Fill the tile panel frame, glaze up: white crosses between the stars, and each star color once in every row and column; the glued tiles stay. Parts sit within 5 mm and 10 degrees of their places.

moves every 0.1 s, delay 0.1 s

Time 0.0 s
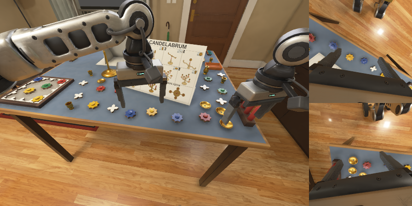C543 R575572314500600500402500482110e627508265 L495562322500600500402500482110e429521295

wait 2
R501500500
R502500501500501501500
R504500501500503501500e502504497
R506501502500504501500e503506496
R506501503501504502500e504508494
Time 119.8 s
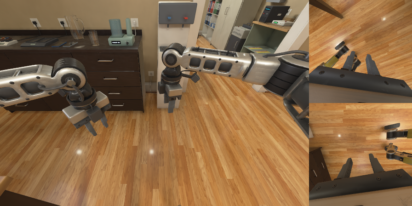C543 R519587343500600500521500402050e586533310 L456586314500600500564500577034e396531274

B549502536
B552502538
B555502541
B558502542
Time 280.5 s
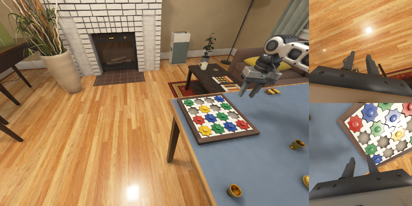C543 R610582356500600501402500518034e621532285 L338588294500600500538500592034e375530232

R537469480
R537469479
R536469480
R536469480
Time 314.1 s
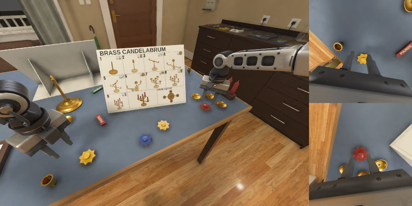C543 R572599365500600500411500546037e602520304 L432592298500600500538500592037e379533249

L521515501
L510515501
L502512500e501501502
L500506500
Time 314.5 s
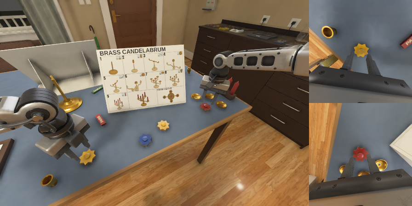C543 R572599365500600500411500546037e602520304 L443597298500600500538500592037e383536258

hold
L500500500
hold
hold
R501503501 L500503501
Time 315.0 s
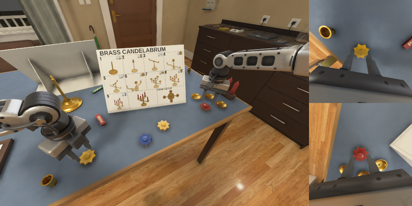C543 R572599365500600500411500546037e602520304 L443599298500600500538500592037e383536258

R501507501 L501507501
R500511501e500509501 L501511501
R500513500e501513501 L501513501
R501511500 L500512501
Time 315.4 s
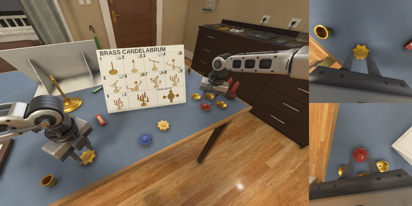C543 R572603365500600500411500546037e602522304 L443603299500600500538500592037e384537258

R501508500 L500509501
R500506500 L500505500
L500503500
R500501500 L500501500
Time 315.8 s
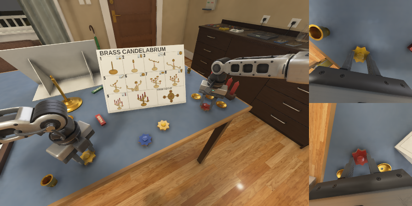C543 R572606365500600500411500546037e602525304 L443606299500600500538500592037e384539259

hold
R500500500500500500463 L500500500500500500463
L500500500
hold
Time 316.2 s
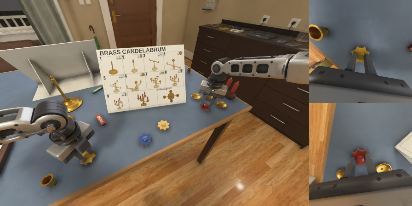C543 R572606365500600500411500546021e602525304 L443606299500600500538500592021e384539259

hold
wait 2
R500493500 L500493500
R499484500 L499484500
R494471500500501500500 L495473499500499500500
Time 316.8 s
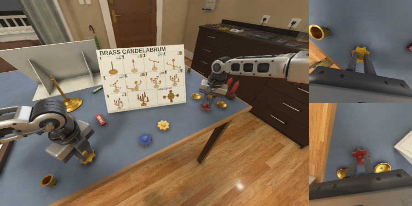C543 R572604365500600500411500546020e602525304 L443604299500600500538500592020e384538259

R487463500500503500500 L489466499500497500500
R473464500500503500500e491483504 L476468499500496500500
R460472499500503500500e482484510 L463474498500496500500
R451483499500503500500e475488514 L454485498500496500500
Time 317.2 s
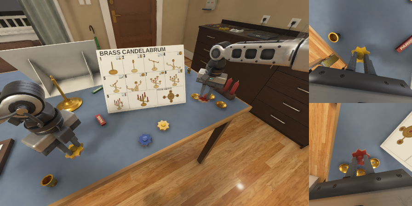C543 R566591365500600500413500549020e601519304 L437592299500600500535500594020e381533253

R448491499500504500500e471493515 L451494497500496500500
R447495500500504500500e468496515 L450498497499496500500
R447496500500503501500e466496514 L449500497500496501500
R449496499500503501500e466498513 L449500498500496501500
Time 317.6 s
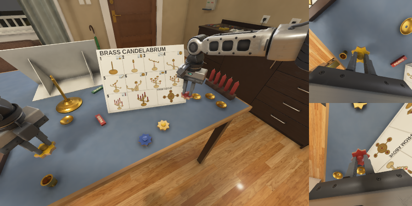C543 R540586365500600500416500554020e588515310 L413588297501600500528500596020e376531237

R453496499500503500500e466500511 L450500497500496500500
R460497500500503500500e469500508 L450500497500496500500
R468498500 L449500497500496501500
R477498500500501500500 L450500498500496501500
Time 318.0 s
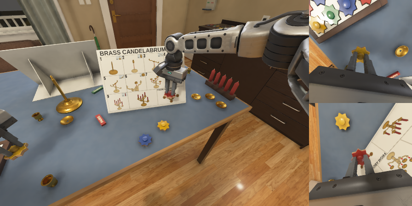C543 R521584364500600500418500558020e574514315 L391588296501600500522500597020e375530227

R485499499500501500500 L450500498500495501500
R493499500 L449500497500495500500
L449500497500496500500
L450500497500496501500
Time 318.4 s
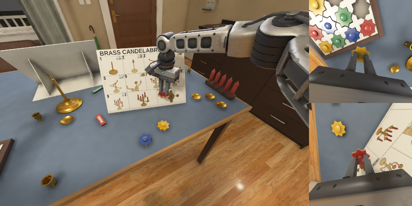C543 R516584364500600500419501559020e568515316 L368588295501600500516500599020e375530223

L451500498500496501500
L453503498500496501500
L458506498500497501500
L468511499501497501500
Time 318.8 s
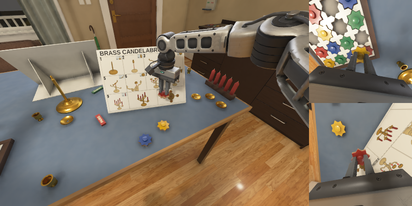C543 R516584364500600500419500559020e568515316 L347589293501600500510500600020e375531227

L480516500
L491516500500499500500
L497512500
L500506500
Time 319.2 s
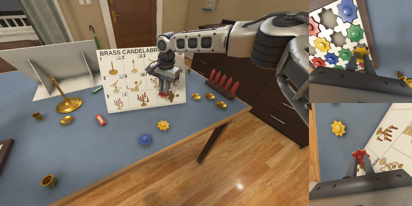C543 R516584364500600500419500559020e568515316 L339595293501600500507500600020e375532231

L501502501
hold
hold
hold
L500502500
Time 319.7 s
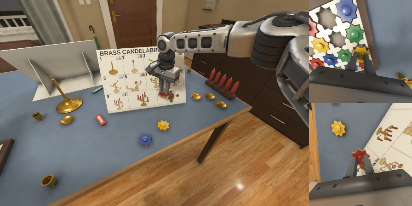C543 R516584364500600500419500559020e568515316 L339597293500600500507500600020e375533231

L500506501
L500508501500499500500
L500509501
L500508500
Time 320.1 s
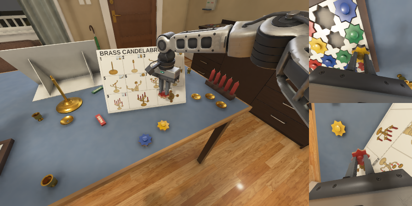C543 R516584364500600500419500559020e568515316 L339599294500600500506500600020e375533232

L500507500
L500507500
L500507500
L500505500e500497501
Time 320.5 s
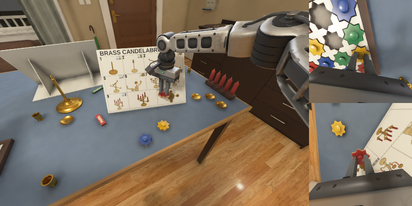C543 R516584364500600500419500559020e568515316 L339603294500600500506500600020e375534232

L500504500
hold
hold
L500501500500500500514
